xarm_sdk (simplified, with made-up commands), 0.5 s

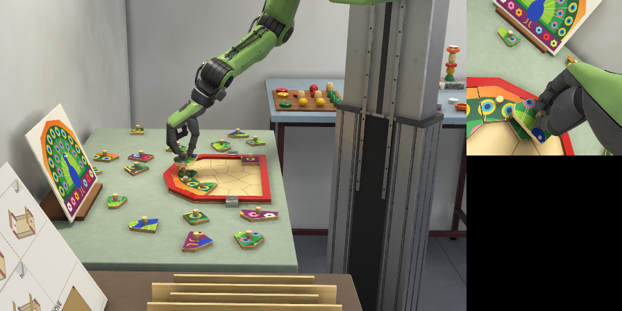R 300 -357 855, -6 7 -100, 77 -63 -9, 5, tips 15 37 124, 24 57 125, 6 57 125, -10 43 57. Base. Camera 1355 791 1404, -69 -64 -34, -68 73 1
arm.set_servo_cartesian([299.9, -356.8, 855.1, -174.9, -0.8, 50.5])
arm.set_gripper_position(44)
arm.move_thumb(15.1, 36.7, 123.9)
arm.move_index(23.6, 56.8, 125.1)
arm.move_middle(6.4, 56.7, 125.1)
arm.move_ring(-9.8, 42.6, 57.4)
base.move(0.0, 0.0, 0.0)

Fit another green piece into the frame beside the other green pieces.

arm.set_servo_cartesian([293.1, -337.4, 857.9, -176.2, -0.9, 59.3])
arm.set_gripper_position(0)
arm.move_thumb(15.2, 42.6, 122.2)
arm.move_index(22.8, 53.1, 123.9)
arm.move_middle(6.3, 54.0, 124.0)
arm.move_ring(-9.8, 42.6, 57.3)
base.move(0.0, 0.0, -0.1)
